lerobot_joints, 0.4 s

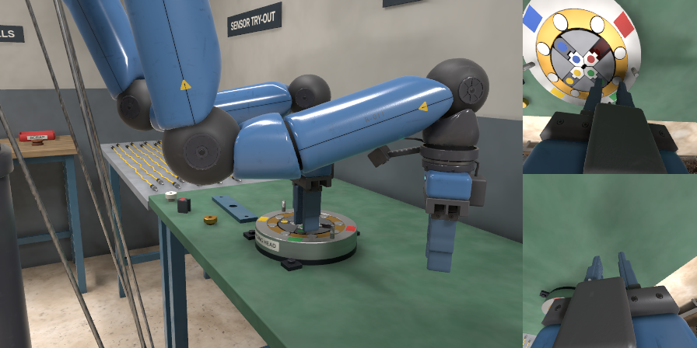R joints 28 4 105 0 -109 24, 413 -389 947, 0 0 -100, -78 -63 0, 31. L joints -49 18 83 0 -100 35, 388 -135 927, 0 0 -100, -23 -97 0, 29. Torso joints 799. Base. Camera -86 -719 1188, 53 82 -23, 84 -54 0
{"right_j1.pos": 27.5, "right_j2.pos": 4.1, "right_j3.pos": 104.6, "right_j4.pos": 0.0, "right_j5.pos": -108.6, "right_j6.pos": 23.6, "right_grip.pos": 33, "left_j1.pos": -48.8, "left_j2.pos": 17.8, "left_j3.pos": 82.8, "left_j4.pos": 0.0, "left_j5.pos": -100.2, "left_j6.pos": 35.2, "left_grip.pos": 31, "t1.pos": 799.2, "forward.pos": 0.0, "left.pos": 0.0, "turn_left.pos": 0.0}

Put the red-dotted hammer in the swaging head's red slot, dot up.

{"right_j1.pos": 27.5, "right_j2.pos": 4.1, "right_j3.pos": 104.6, "right_j4.pos": 0.0, "right_j5.pos": -108.6, "right_j6.pos": 23.5, "right_grip.pos": 33, "left_j1.pos": -42.0, "left_j2.pos": 4.6, "left_j3.pos": 100.3, "left_j4.pos": 0.1, "left_j5.pos": -104.9, "left_j6.pos": 65.2, "left_grip.pos": 38, "t1.pos": 799.2, "forward.pos": -0.1, "left.pos": 0.1, "turn_left.pos": 0.0}
